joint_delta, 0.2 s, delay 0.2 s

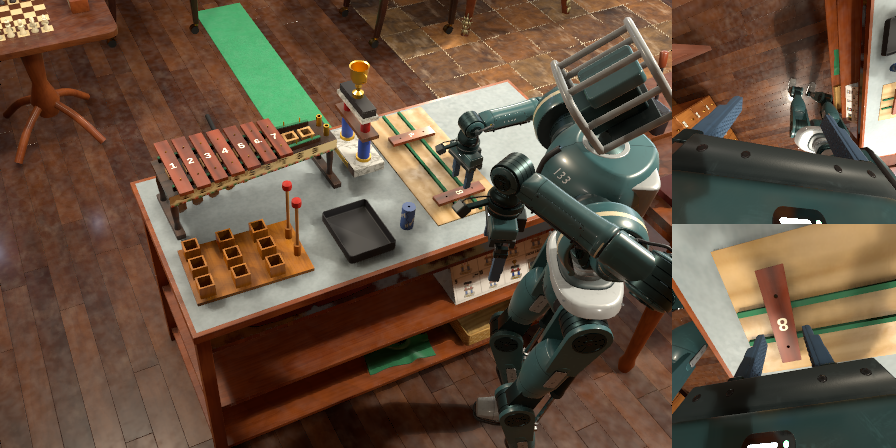R joints -35 58 14 123 -125 86 -10, 257 -403 82, -1 0 -100, 51 -86 0, 50. L joints 3 125 31 117 -43 98 -140, 292 296 509, 0 0 -100, 0 -100 0, 110. Torso joints 494. Base. Camera 556 1297 1577, 3 -70 -71, -100 -7 2

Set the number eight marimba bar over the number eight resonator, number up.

R509491468477478473493500 B500500500
